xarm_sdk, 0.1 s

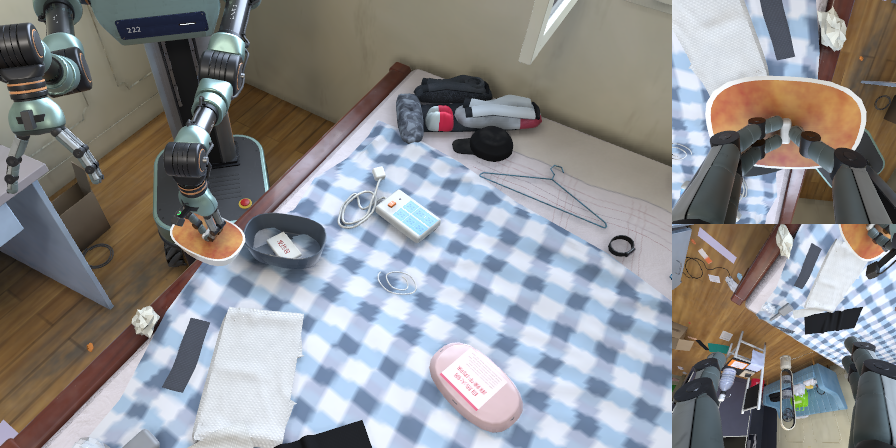R 738 -169 550, 50 0 -87, 0 100 0, 126, tips 0 -75 146, 12 74 147, -12 74 147. L 665 53 255, 0 0 -100, -63 -78 0, 6, tips 0 14 145, 12 -9 146, -12 -9 146. Camera 1536 213 1309, -62 10 -78, 18 98 -1
right.set_servo_cartesian([737.7, -169.2, 550.3, 179.9, 29.8, 179.9])
right.set_gripper_position(850)
right.move_thumb(0.0, -74.9, 145.6)
right.move_index(11.5, 73.6, 146.7)
right.move_middle(-11.5, 73.6, 146.7)
left.set_servo_cartesian([665.3, 53.1, 255.0, 180.0, -0.1, -39.1])
left.set_gripper_position(40)
left.move_thumb(0.0, 13.9, 144.8)
left.move_index(11.5, -9.1, 146.1)
left.move_middle(-11.5, -9.2, 145.9)

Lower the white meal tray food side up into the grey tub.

right.set_servo_cartesian([737.5, -169.3, 550.8, 180.0, 29.8, 179.9])
left.set_servo_cartesian([652.5, 76.2, 242.0, 180.0, -0.1, -36.9])
left.set_gripper_position(0)
left.move_thumb(0.0, -10.2, 132.2)
left.move_index(11.5, 8.3, 137.9)
left.move_middle(-11.5, 8.3, 137.7)
